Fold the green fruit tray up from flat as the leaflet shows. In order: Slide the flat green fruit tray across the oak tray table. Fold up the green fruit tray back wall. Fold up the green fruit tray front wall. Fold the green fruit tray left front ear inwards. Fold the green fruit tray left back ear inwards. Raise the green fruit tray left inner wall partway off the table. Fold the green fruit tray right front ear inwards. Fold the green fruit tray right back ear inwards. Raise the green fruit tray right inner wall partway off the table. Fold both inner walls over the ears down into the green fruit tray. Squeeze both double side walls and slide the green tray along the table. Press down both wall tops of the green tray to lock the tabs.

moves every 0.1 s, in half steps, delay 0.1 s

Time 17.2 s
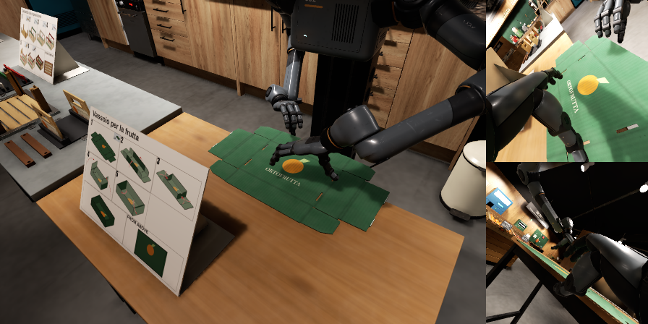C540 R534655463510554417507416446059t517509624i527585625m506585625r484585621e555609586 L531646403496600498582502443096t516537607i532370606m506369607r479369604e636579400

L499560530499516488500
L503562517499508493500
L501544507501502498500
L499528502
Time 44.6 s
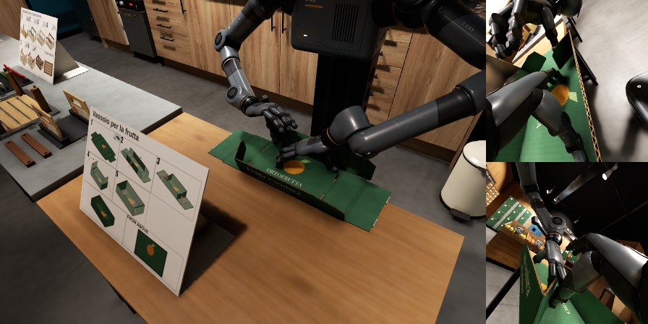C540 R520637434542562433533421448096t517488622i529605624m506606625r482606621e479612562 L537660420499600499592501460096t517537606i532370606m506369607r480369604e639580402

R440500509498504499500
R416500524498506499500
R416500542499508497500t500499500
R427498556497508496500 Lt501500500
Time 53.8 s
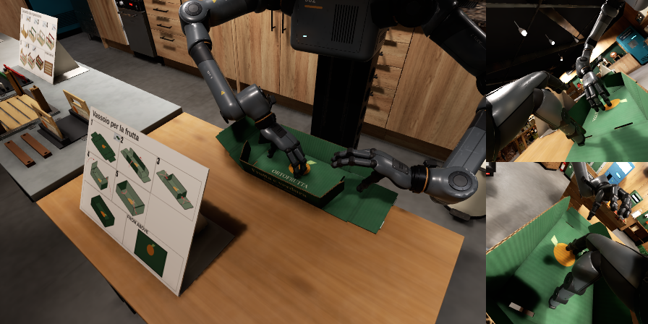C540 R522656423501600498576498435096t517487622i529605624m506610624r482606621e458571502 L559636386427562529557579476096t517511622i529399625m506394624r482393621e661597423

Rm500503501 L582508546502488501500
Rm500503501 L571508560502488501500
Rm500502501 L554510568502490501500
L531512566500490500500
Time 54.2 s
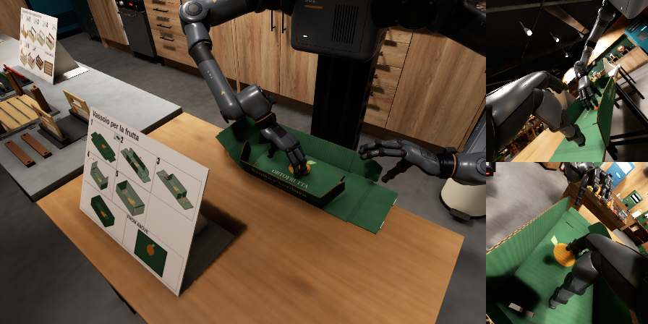C540 R522656423501600498576498435096t517487622i529605624m506609624r482606621e458571502 L577637396425562522559579482096t517512622i529399625m506394624r482393621e675588436

Rt501500500m500501501 L492512554500492500500
L456512537502494501500
Rm500501501 L438508500502500501500
Rm500500501 L438502468501504498500
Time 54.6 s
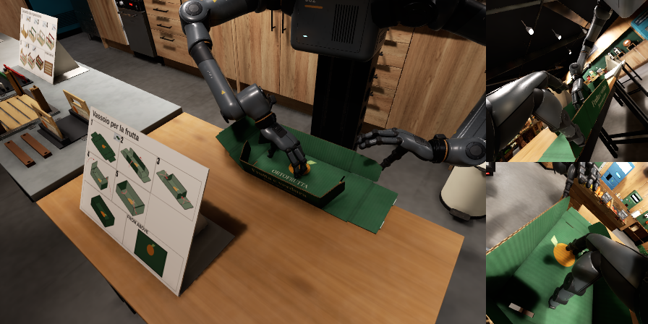C540 R522656423501600498576498435096t517487622i529605624m506609624r482606621e458571502 L577639408423562517560579486096t517512622i529399625m506394624r482393621e680586445

Rt500501500 L437496455501508498500
Rm500499502 L436492458502510501500
L430492476500510500500t499500500
Rm500499502 L427494496500510500500
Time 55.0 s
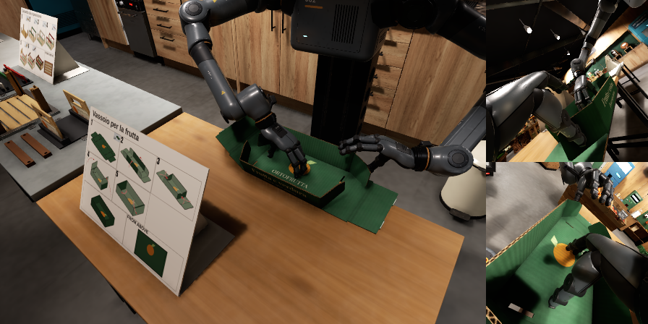C540 R522656423501600498576498435096t517488622i529605624m506608624r482606621e458571502 L563638401424561522559579483096t518513622i529399625m506394624r482393621e672593435

Rm500499502 L432496519500510500500t498499500
Rm500498502 L441500536500510500500
L456504550500508500500
L471506553500506500500
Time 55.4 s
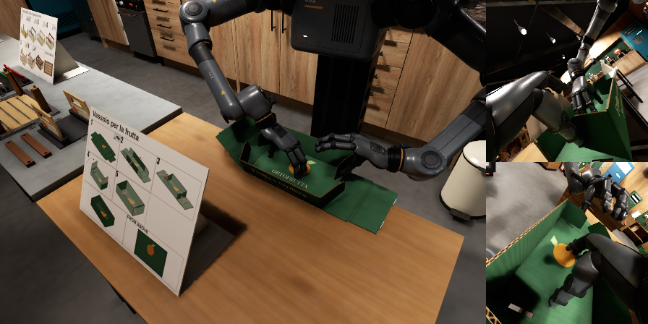C540 R522655422501600498576498435096t517488622i529605624m506608625r482606621e458571502 L549637405426562528558579478096t516513622i529399625m506394624r482393621e664598428

L486504533500504500500t500498501
Rm500497501
L499502497
hold
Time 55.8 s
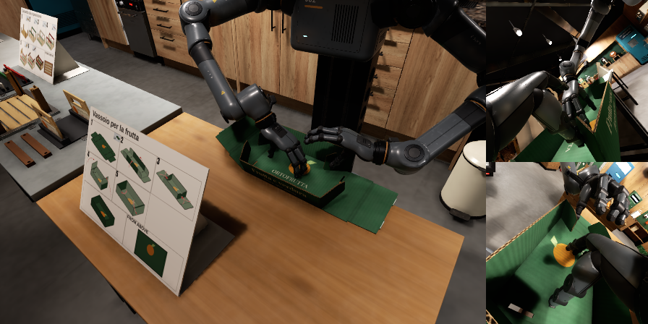C540 R522655422501600498576498435096t517488622i529605624m506608625r482606621e458571502 L545637413427562530557578476096t516513622i529399625m506394624r482393621e664599429

Rm500497502 L499502497t501499500
Rm500497502
Rt499500500
Rm500496502 Lt501500500
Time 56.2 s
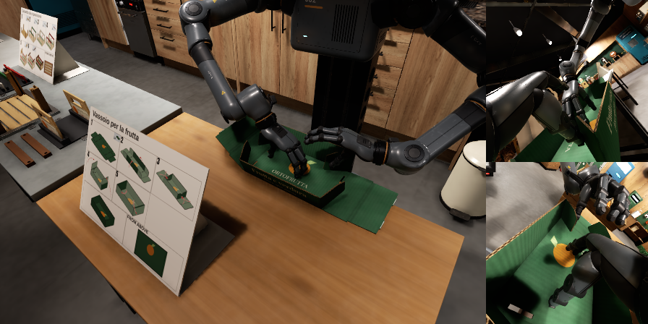C540 R522656422501600498576498435096t517488622i529605624m506608624r482606621e458571502 L545637413427562530557578476096t516512622i529399625m506394624r482393621e664600429

hold
Lt501500500
hold
Rm500495503 Lt501500500
Rt500500499
hold
Rt501500500 Lt501500499
Rt500500501 Lt501499499
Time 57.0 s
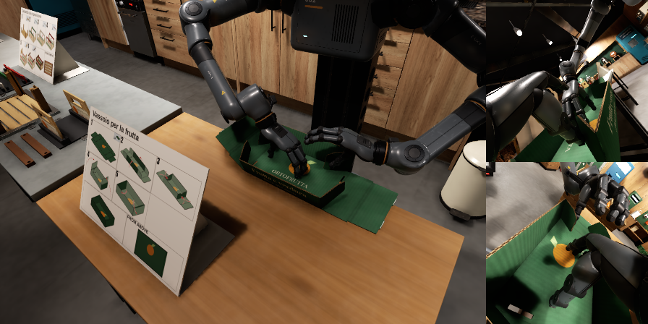C540 R522655422501600497576498435096t517488621i529605624m506607625r482606621e458571502 L545637413427562530557579476096t517512622i529399625m506394624r482393621e664600429

Rt500500501m500495502 Lt501498500
Lt501497501
Lt501496501
Lt501497501
hold
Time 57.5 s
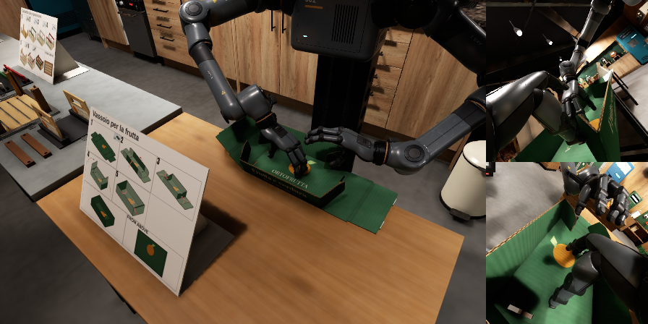C540 R522655422501600497576498435096t517488622i529605624m506607625r482606621e458571502 L545637413427562530557579476096t518510622i529399625m506394624r482393621e664600429

hold
Rm500495501
hold
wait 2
L514500460502498501500t500499500
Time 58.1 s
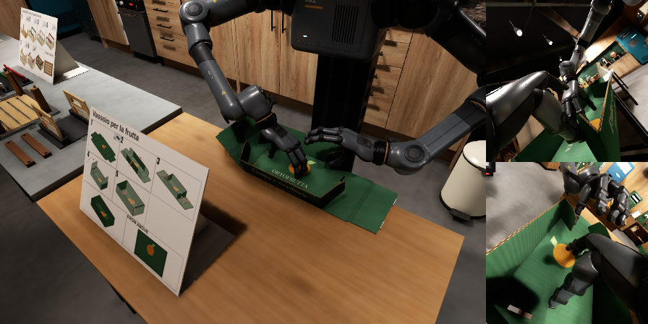C540 R522656422501600498576498435096t517487622i529605624m506607624r482606621e458571502 L545637413427562530557579476096t518508622i529398625m506394624r482393621e664600429

Rm500494502 L533498425501496503500
Rm500494503 L550498417501494503500t499502500
L561500427503492504500t499504500
Rm500494503 L575498436503492504500t499504500
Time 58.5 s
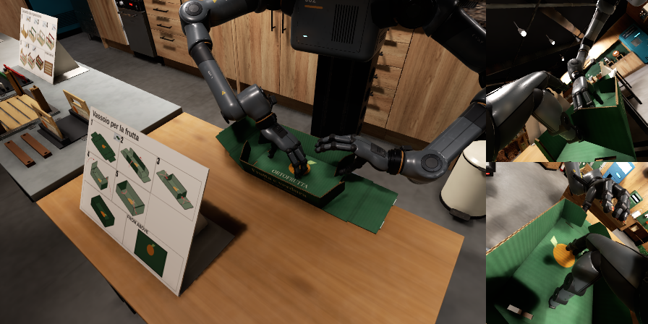C540 R522656422501600498576498435096t517487622i529605624m506607624r482606621e458571502 L551637401426561528557579478095t518508622i529398625m506394624r482393621e664598427

L582498444501492503500
L583500451500492504500t500501500
L584504453502492505500
L581508459504492506500
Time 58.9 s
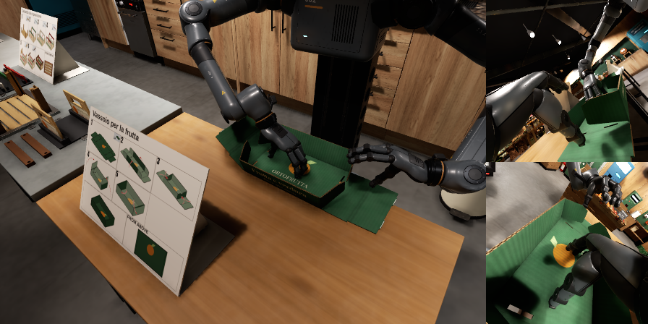C540 R522655422501600498576498435096t517487622i529605624m506607624r482606621e458571502 L569636388422558524555581482096t517512622i529398625m506394624r482393621e668593429

L579514464503492508500
L568530473503492508500
L549546481503492508500
L521562492502494505500
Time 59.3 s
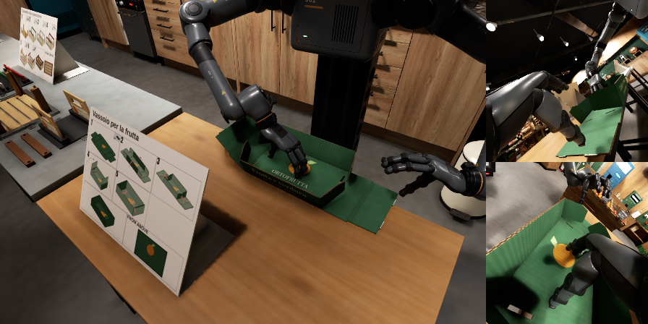C540 R522655422501600498576498435096t517487622i529605624m506607625r482606621e458571502 L586639381418553520552585487096t517512622i529398625m506394624r482393621e670593432

L495566502501498503500
Rm500494502 L473530514
L461484521500500500500
L466454520500502500500
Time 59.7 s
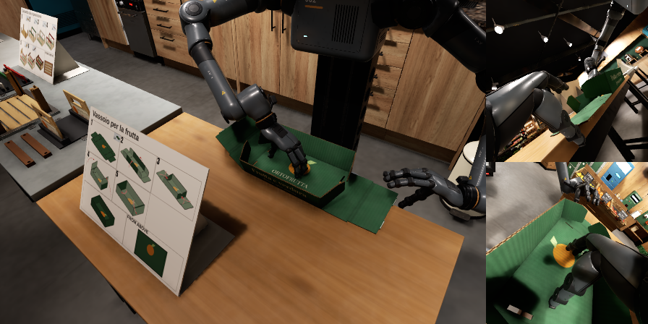C540 R522655422501600498576498435096t517487622i529605624m506607625r482606621e458571502 L586649381415550518549587489096t517512622i529398625m506394624r482393621e666601433

L473442514500504500500
L466432515501508498500
L450426521499514497500
L436428527498518495500t500496501
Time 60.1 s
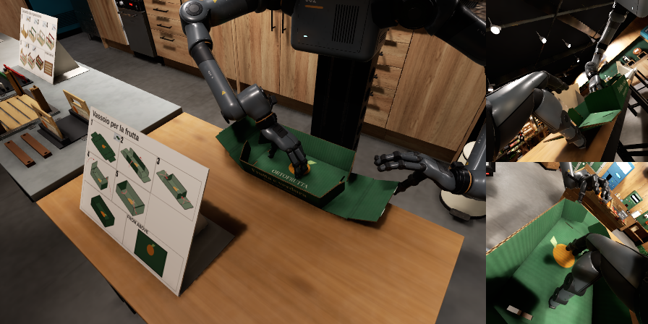C540 R522655422501600498576498435096t517487622i529605624m506606624r482606621e458571502 L580637386417551521550586488096t517515621i529398625m506394624r482393621e671594434

L427438537498520495500
L428452545498524495500t499496501
L429466553498530495500
L437484550500534496500
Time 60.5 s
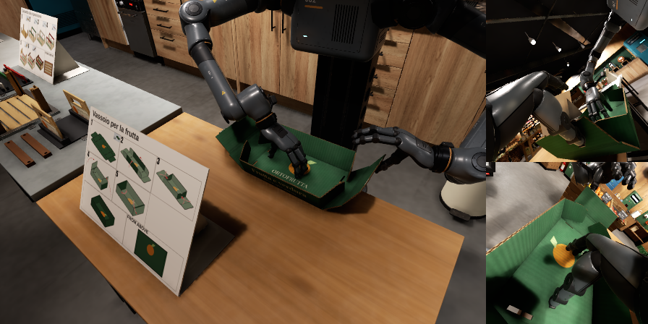C540 R522655422501600498576498435096t517488622i529605624m506607624r482606621e458571502 L566624394423555532551583478096t517513621i529398625m506394624r482393621e670588428

L448496544499534497500t500497501
L471502524500520500500
Lt501498501
Lt501499500
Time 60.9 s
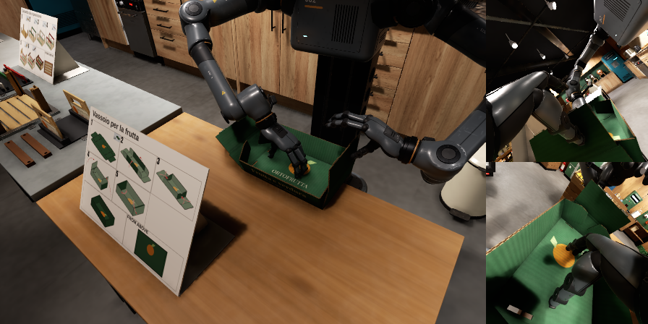C540 R522655422501600498576498435096t517488622i529605624m506607624r482606621e458571502 L556621404433558547547582467096t516511622i529398625m506394624r482393621e663590421

L501502498500500500500t501500500
hold
Lt501501500
hold
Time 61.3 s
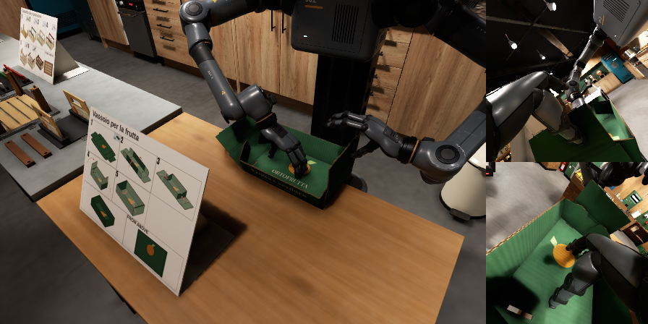C540 R522655422501600498576498435096t517488622i529605624m506607624r482606621e458571502 L556621404433558547547582466096t516511622i529398625m506394624r482393621e663590421

Lt501500499
Lt501500499
Rm500494503
Lt501498500
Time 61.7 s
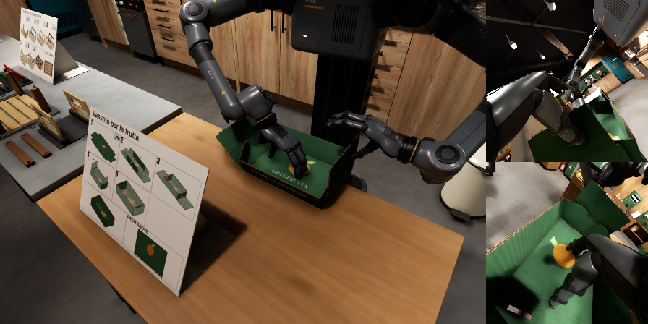C540 R522655422501600498576498435096t517488622i529605624m506607624r482606621e458571502 L556622404433558547547582466096t517512621i529398625m506394624r482393621e663590421

Lt502496501
L497502496t502495502
Lt502494502
hold
Lt500496501
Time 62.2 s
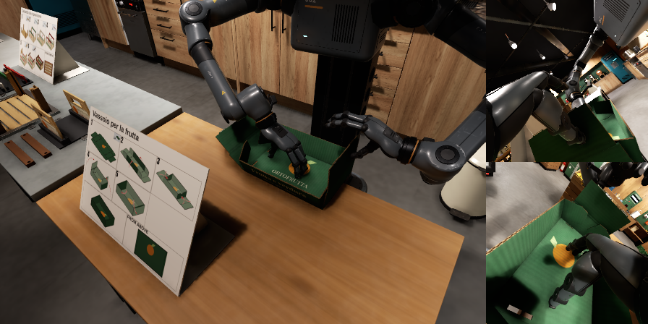C540 R522655422501600497576497435096t517488622i529605624m506606625r482606621e458571502 L556622404433558547547582466096t518510622i529398625m506394624r482393621e663590421

Rm500495502 Lt500498500
hold
Rm500495501
Lt499499500
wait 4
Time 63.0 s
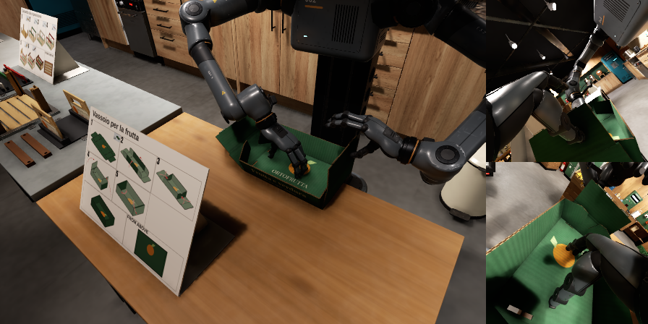C540 R522655422501600498576498435096t517488622i529605624m506607624r482606621e458571502 L556622404433558547547582467096t517509622i529398625m506394624r482393621e663590421

hold
hold
Rm500494503 Lt499499500
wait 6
Rm500494502
hold
hold
hold
hold
R502510501t500508502i499494501m500495501r500498500 L520502458501502498500t500503500i500501500m500503500r500503500
R507498499t500513501i499489501m500491500r501493500 L542504420499504497500t500499501i499506500m500508500r501509500
R512486494t500516501i499486501m500488500r501489500 L555506407497504496500t500506499i499510500m500513500r501513500
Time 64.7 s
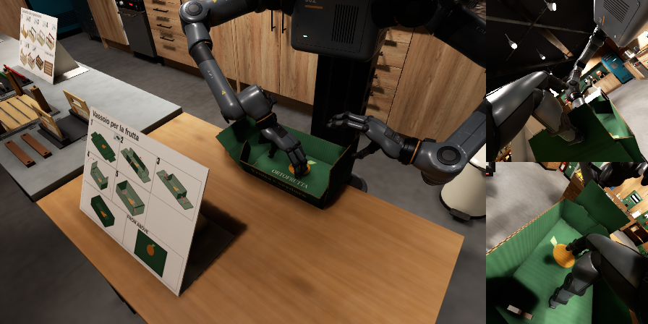C540 R522655422501600498576498435096t517489622i529604624m506606625r482606621e458570502 L558622401434558547547581466096t517509622i529398625m506394624r482394621e662590420

R510472494t500512500i499488500m500488500r501489500 L559510413496502494500i499509499m500513500r501512500
R497438501498500499500t500512500i499489500m500488500r501489500 L564514420494500493500t500505498i499509499m500512500r501513500
R482410516496502494500t500513500i499489500m500488500r501489500 L566518425494500490500i499511500m500512500r501513500
R461406530494504490500t500511500i499489500m500488500r501489500 L563524428493502488500i499512500m500512500r501512500
